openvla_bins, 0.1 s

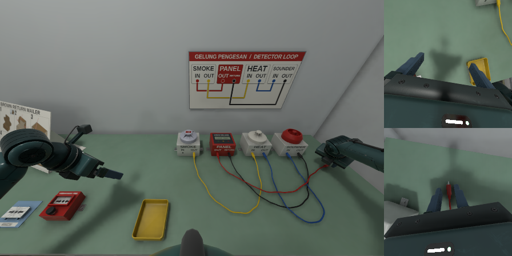R 687 172 641, 53 51 68, 45 51 -73, 30. L -294 141 439, 20 49 85, 90 25 -35, 110. Base. Head 0 35. Camera 543, 0 -82 -57

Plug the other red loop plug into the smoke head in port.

128 132 131 128 128 128 69 128 128 128 128 128 128 255 128 128 128 128 128
